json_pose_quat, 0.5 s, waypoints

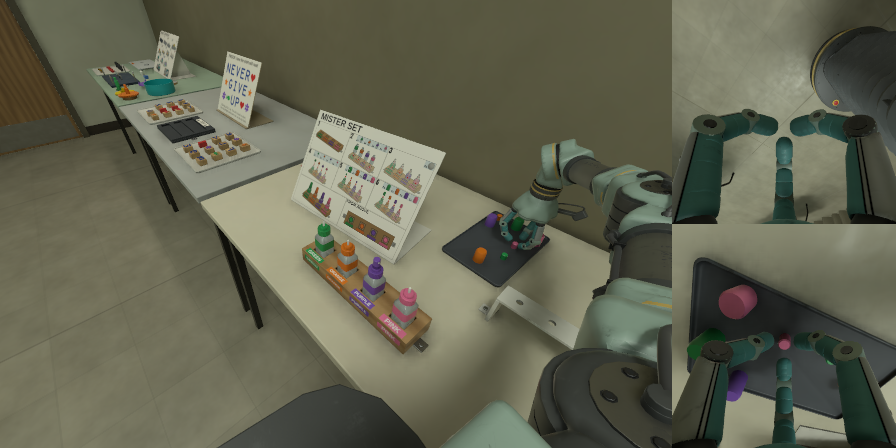R 339 -768 36, 1 -4 -100, 0 100 -4, 26, tips 0 -21 147, 18 10 146, -18 11 146. L 398 286 206, 0 1 -100, -19 -98 0, 15, tips 0 16 132, 14 -8 132, -14 -8 132. Base. Camera 97 -46 573, 66 -40 -64, -52 -86 0
{"right": {"position": [0.339, -0.768, 0.036], "rotation": [0.005, -0.002, 1.000, -0.020], "gripper": 0.026, "thumb": [0.000, -0.021, 0.147], "index": [0.018, 0.010, 0.146], "middle": [-0.018, 0.011, 0.146]}, "left": {"position": [0.398, 0.286, 0.206], "rotation": [0.003, -0.996, 0.094, 0.000], "gripper": 0.015, "thumb": [0.000, 0.016, 0.132], "index": [0.014, -0.008, 0.132], "middle": [-0.014, -0.008, 0.132]}, "base": [0.000, 0.000, 0.000]}

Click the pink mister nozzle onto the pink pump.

{"right": {"position": [0.339, -0.768, 0.023], "rotation": [0.005, 0.002, 1.000, -0.018]}, "left": {"position": [0.397, 0.287, 0.206], "thumb": [0.000, 0.015, 0.132], "index": [0.014, -0.007, 0.133], "middle": [-0.014, -0.008, 0.133]}, "base": [0.000, 0.000, 0.001]}
